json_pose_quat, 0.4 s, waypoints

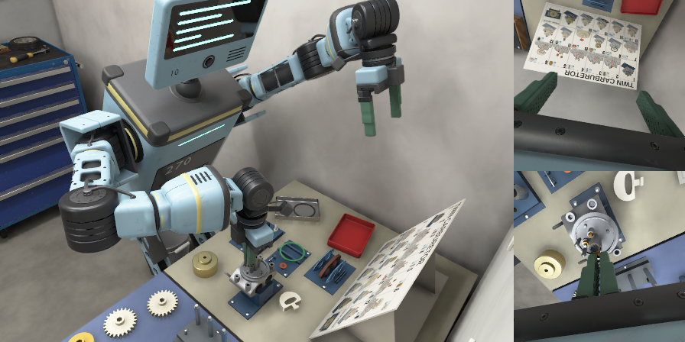R 483 -135 149, 0 -1 -100, 97 -26 0, 4. L 622 125 473, 32 0 -95, 0 100 0, 110. Base. Camera 894 -598 833, -54 62 -57, 74 67 3
{"right": {"position": [0.483, -0.135, 0.149], "rotation": [0.002, 0.793, 0.609, -0.003], "gripper": 0.004}, "left": {"position": [0.622, 0.125, 0.473], "rotation": [0.163, -0.001, 0.987, 0.000], "gripper": 0.110}, "base": [0.000, 0.000, 0.000]}

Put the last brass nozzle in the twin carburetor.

{"right": {"position": [0.483, -0.135, 0.139], "gripper": 0.000}}
